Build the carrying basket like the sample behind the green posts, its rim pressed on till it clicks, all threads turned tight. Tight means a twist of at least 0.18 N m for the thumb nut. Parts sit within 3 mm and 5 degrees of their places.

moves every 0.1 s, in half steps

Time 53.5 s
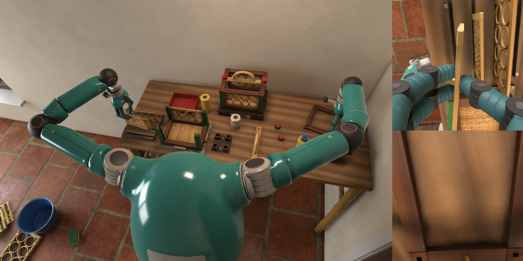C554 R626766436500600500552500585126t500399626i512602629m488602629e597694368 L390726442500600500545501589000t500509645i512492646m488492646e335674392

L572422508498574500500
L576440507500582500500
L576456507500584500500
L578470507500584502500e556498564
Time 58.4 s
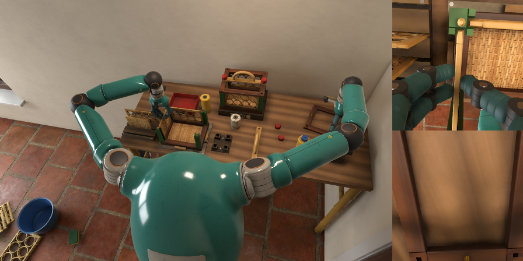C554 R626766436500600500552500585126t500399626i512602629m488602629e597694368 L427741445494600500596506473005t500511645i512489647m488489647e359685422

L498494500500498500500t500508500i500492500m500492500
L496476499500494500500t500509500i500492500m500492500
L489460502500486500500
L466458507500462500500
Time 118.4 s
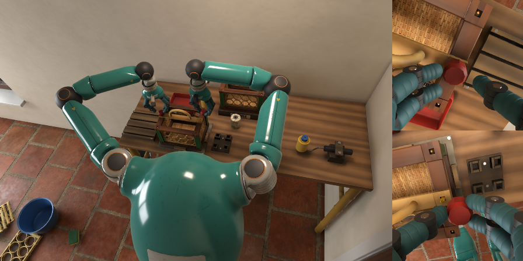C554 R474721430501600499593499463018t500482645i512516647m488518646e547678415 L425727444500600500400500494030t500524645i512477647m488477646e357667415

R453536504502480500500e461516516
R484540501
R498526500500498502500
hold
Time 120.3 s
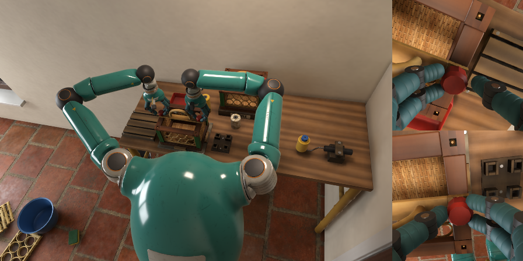C554 R470731431500600500595500469018t500482645i512516647m488518647e543684417 L425730443500600500400500494027t500522645i512479646m488479647e356669415

R500502500500502500500 Lt500497500i500504500m500504500
R500502500500508500500 L500500500500506500500t500496500m500505500
R500502500502516500500 L502500500500516500500i500504500m500500499
R500502500502538500500 L500500500500538500500t500496501i500499500m500499500
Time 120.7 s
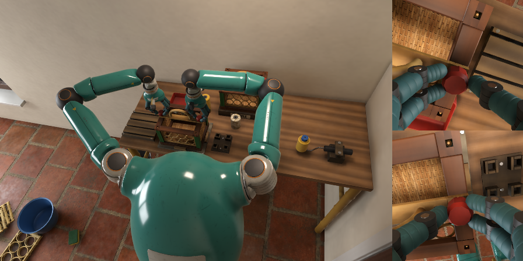C554 R470731431500600501592500460018t500482645i512516647m488518647e543683417 L426730443500600500400500503021t500519645i512482647m488480646e356669415

R500502500500562500500 L500500500500562500500t500501500i500501500m500501500
R500502500500588500500e502488498 L500500502500588500500t500498499i500503499m500505499e499504504
R502502500502608500500 L502500502502608500500t500495497i500506498m500508498
R500502500502618502500 L502500500502616500500t500494498
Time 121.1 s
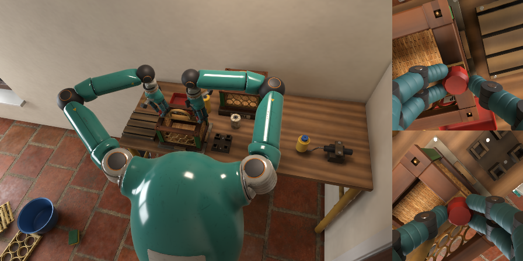C554 R470731431500600501546500411018t500482645i512516647m488518647e543681417 L426730443500600500424500565019t500519645i512483646m488482646e356670416

R500502500500618502500e503486496 L500500500500618500500t500494498m500505499
R500502500500620500500 L502500500500620500500t500493498
R500502500502620500500 L502500500500618500500i500504499e502504502
R500502500502618500500 L502500498502618500500
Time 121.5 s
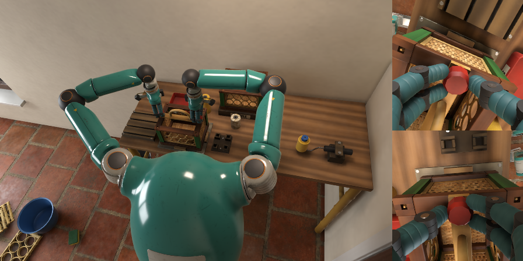C554 R470731431500600500461501408018t500482645i512516647m488518647e544678416 L426730443500600500502500600019t500519645i512483646m488483646e356672417

R498502500502618502500e501482496 L502500498502618500500t500492497
R498502502502618502500 L500502498500618500500i500504499
R498502502502618502500 L502500498500618500500
R498502502500618500500e499480496 L502500498500620500500e499506504
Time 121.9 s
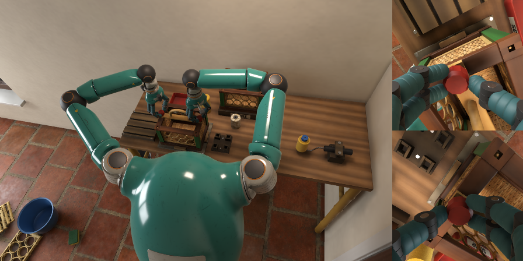C554 R470731430500600500404500471018t500482645i512516646m488517646e544675415 L426730443500600500578500563018t500519645i512483646m488483646e356675417

R498502502500618500500 L501502496502620500500
R498502502502618500500 L501500496502618500500
R498502502502620502500 L501500496500618500500
R498502502502620502500i500494498e499478494 L499502496500618500500e498506500
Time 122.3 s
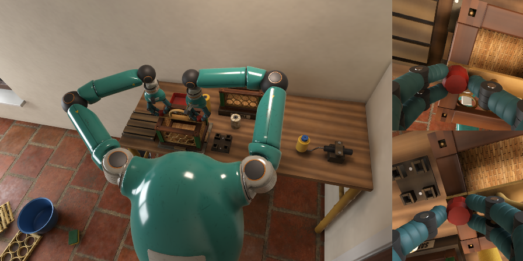C554 R470731430500600500417500555018t500482646i512516646m488517646e544672414 L426731443500600500598500480018t500518645i512483646m488483647e356677418

R498502502502618500500 L499502496500618500500
R498502502502618500500 L499500496500618500500
R499502504502618500500e499480494 L498502498500618500500
R499500504502618500500 L496502497500620500500
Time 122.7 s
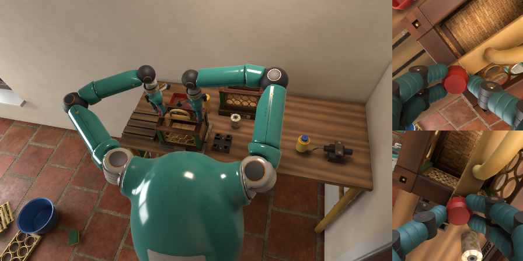C554 R470731430500600500488500599018t500482646i512516646m488517646e543667413 L426731443500600500547500412018t500518645i512482646m488482647e356679418

R499500504502618500500 L496502497500618500500e496508499
R500502502502618502500 L496502499500618500500i500507498m500506498
R500502502502618502500e493474491 L496502499502618500500
R500500502500618500500 L498502500502618500500e498504500
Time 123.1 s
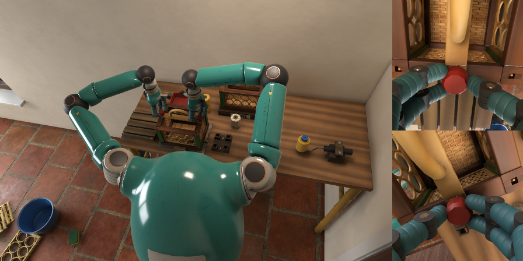C554 R470731430500600500569500573018t500482646i512516646m488517646e542662411 L426731442500600500463501407018t500517644i512482646m488482647e356681418

R500500502500616500500 L498500500500616500500
R500502502502600500500 L498500500500598500500
R500500502502578500500 L498502500500576500500
R500500502500544500500 L500502500500544500500
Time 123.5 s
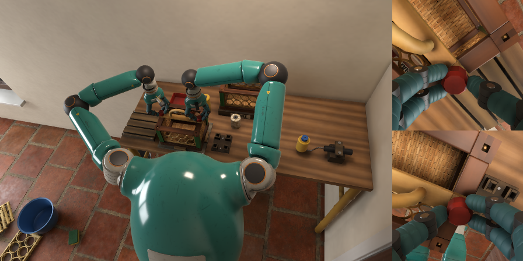C554 R470731430500600500599500515018t500482646i512516646m488517647e541658410 L426731443501600500414501449018t500517644i512482646m488482647e355682419

hold
L500500498
hold
Rt500507497i500496499m500495498 Lt500496499i500505499m500505499
R498498500t500502499i500498499m500498499 L498500498500502502500t500499500i500502500m500502500
R498496500502496500500t500499500i500501500m500501500 L498498498500496502500t500501500i500499500m500499500
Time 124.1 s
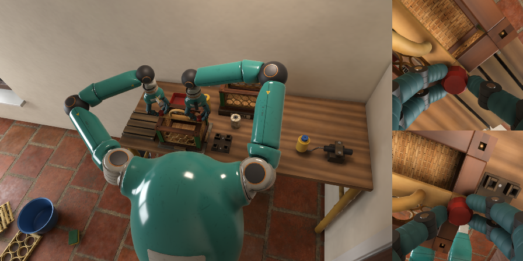C554 R470731430500600500599500513019t500482645i512517647m488518647e540657410 L425731443500600500412500452019t500518645i512482647m488482647e355682419

R498492500502470500500t500498500i500502500m500502500 L500494498500472502500t500502500i500499500m500499500
R496486499500440500500t500497500i500502500m500502500e502502500 L501492496500442500500
R498488498498412500500e504508503 L500490498500412500500e501482496
R500490498498394500500 L500490500498392500500t500500499m500501499
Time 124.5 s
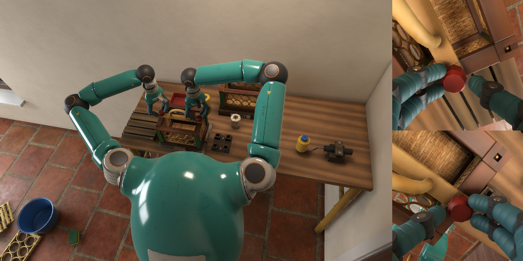C554 R469729430500600500586500551024t500479645i512519647m488521647e541658410 L426729442500600500438500422023t500520645i512480647m488479647e356680419

R502496498500386498500i500501500 L502494500500382500500t500499500
R502500500500384498500 L502500500500380500500t500500501i500499499m500500499
R500502498500382498500i500501500e505520507 L502500500500382500500t500501501i500499500m500499500e502488498
R502500500498382500500 L502498500500382500500t500502500i500499500
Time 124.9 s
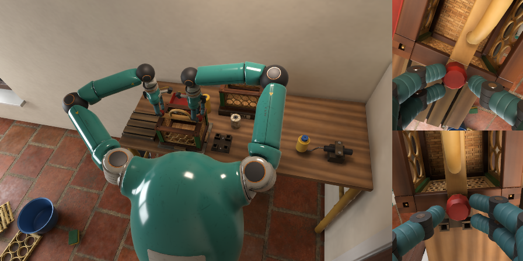C554 R470728430500600501519499598025t500478645i512520647m488521647e542663412 L426728442500600500519500402023t500520645i512480646m488480646e356678418

R502500500498382500500 L502498500500380500500t500502500
R502502500500382500500 L502500502500380500500e500488498
R502502500500382498500e505518505 L502500502500382500500
R502500500500382498500 L500500502500382500500
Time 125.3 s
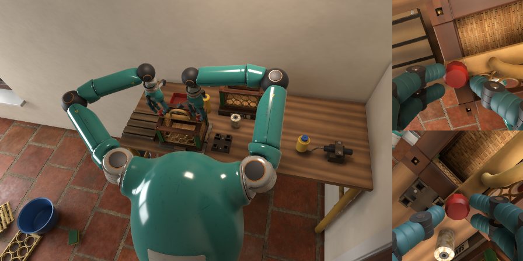C554 R470728430500600501436499577025t500478645i512520647m488521647e544669413 L426728442499600500588501453025t500521645i512480647m488480646e357675418

R502498502500382498500 L500500502500382500500
R502502502498382498500e503518505 L500502502500380500500
R500502502498384498500 L502500502500382500500
R498500502500382500500 L500500502500382500500e499488496
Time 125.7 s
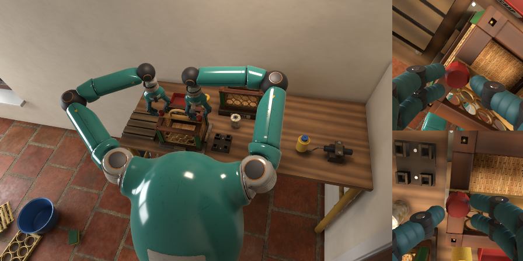C554 R470728431500600501400500501025t500478645i512520647m488521647e544672415 L426728443499600500593501537025t500521645i512480647m488480646e357674418

R500500502498382500500 L498500502500380500500
R500500502498382498500 L498500502500382500500
R500502502500382498500e497514504 L498500502500382500500e501488494
R498500502500382500500 L498500500500382500500
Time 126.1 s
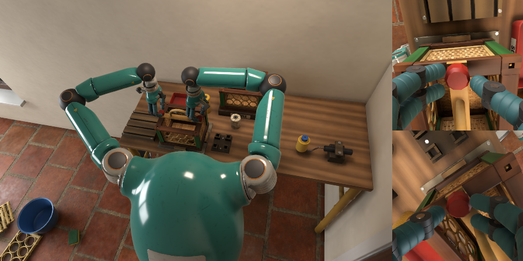C554 R470728431500600500435500424025t500478645i512520647m488521647e543677416 L426728443499600500530500595025t500521645i512480647m488480646e357672417

R498498500500384500500 L498498500500382500500
R498502500498384498500e497514504 L498500500500382500500
R498504500500382498500 L498502500500380500500
R498506500500382500500 L498506500500380500500e499486494
